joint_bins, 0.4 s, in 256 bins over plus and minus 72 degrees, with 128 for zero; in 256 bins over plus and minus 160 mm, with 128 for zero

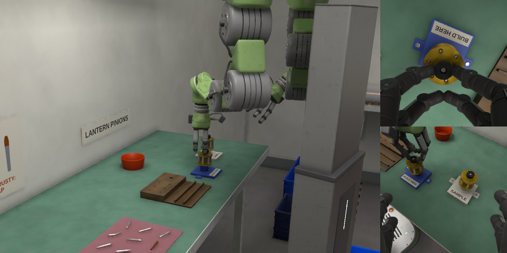R joints 66 -62 92 69 107 -147 45, 321 -317 1017, 51 52 -68, 76 -64 8, 126, tips 18 -74 147, 18 74 147, -18 74 147, -18 -74 147. L joints -41 -15 76 32 37 -114 23, 407 -81 896, 0 1 -100, -57 82 0, 19, tips 18 17 146, 18 -18 146, -18 -6 142, -18 7 142. Torso joints 794. Base. Camera -466 1146 1407, 58 -77 -27, -79 -61 2

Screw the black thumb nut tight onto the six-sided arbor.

128 128 128 128 128 128 128 255 128 128 128 128 128 128 128 128 128 128 128 128 126 135 116 136 131 123 43 8 128 128 128 128 128 128 128 128 128 128 128 128 128 128 128 128
